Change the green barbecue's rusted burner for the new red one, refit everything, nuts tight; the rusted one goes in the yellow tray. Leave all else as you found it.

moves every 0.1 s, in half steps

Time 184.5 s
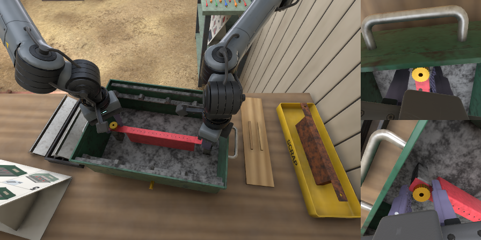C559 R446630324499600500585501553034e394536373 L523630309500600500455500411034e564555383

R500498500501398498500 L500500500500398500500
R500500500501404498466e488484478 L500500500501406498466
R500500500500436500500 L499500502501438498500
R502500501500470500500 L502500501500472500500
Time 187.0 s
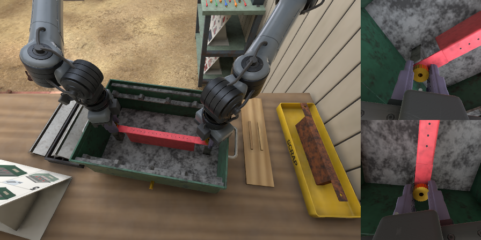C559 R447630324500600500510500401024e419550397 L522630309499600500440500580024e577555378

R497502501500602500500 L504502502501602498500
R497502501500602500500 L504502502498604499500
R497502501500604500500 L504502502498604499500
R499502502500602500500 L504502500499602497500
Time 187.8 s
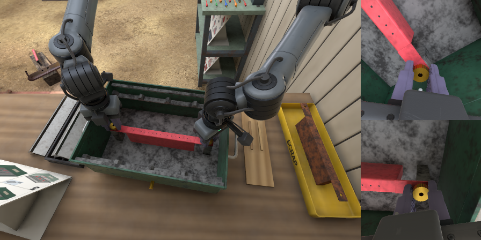C559 R446630324500600499400500492024e440552410 L522631310499600500581500558024e584553359

R499502502500602500500 L503502499498604499500
R499502502501604498500 L501502498500604500500
R499502502501602498500 L501502498500602500500e519478443
R499502502500602500500 L501502498500602500500
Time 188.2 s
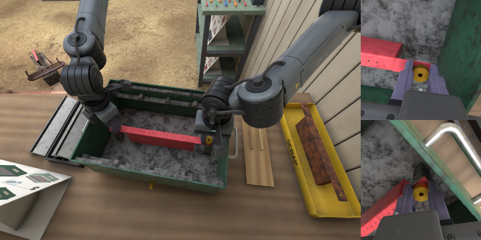C559 R446630324500600500432500573024e447552411 L523631310500600501596500473024e589548345

R499502502500602500500 L501502498500604500500
R499502502500602500500 L501502498500604500500
R500502500500602500500 L501502498500604500500
R500502500500604500500 L500500500498604499500e506476459
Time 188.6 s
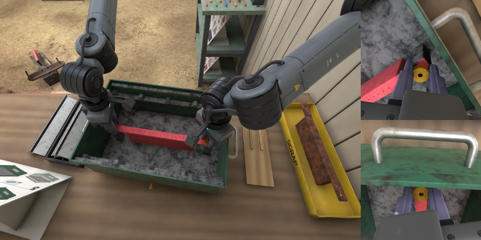C559 R446630324500600500494500600024e453552410 L523631310500600501556500417024e592542334

R500502500500604500500 L498500499500604500500
R502502501500598500500 L498500499500598500500
R503502499499560502500 L498500499500562500500
R503500499499520502500 L500500500500522500500
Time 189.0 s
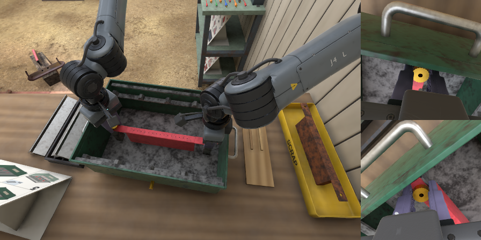C559 R446630324501600500562500578025e459552407 L523631309501600500487500401024e592538326

hold
hold
R501500498500516500500e498500499 L500500500500516500500
R501500498500528500500 L500500500500528500500
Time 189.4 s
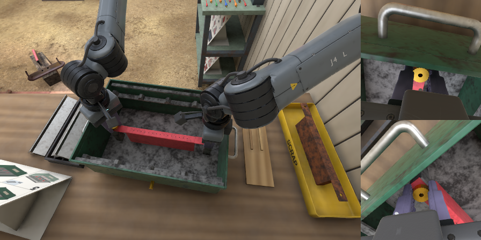C559 R446630324500600500568500573024e459552407 L523631309501600500479500402024e592537326

R500500500500520500500 L500500500500520500500
hold
hold
R500500500500502500510 L499500502500504500510
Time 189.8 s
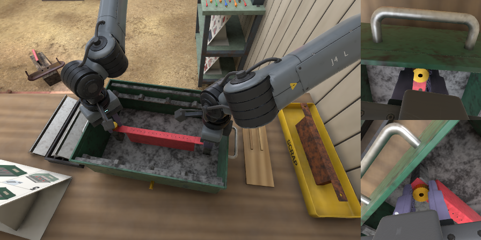C559 R446630324500600500574500567024e459552407 L523631309501600500471500404024e592536325

hold
hold
hold
hold
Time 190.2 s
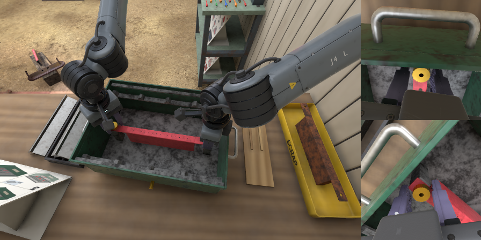C559 R446630324500600500574500567034e459552407 L523631310501600500470500405034e592536325

hold
R500500500500494500500 L501500498500492500500
R500500500500458500500 L501500498500454500500
R500500500500422500500 L500500500499416502500e502524538
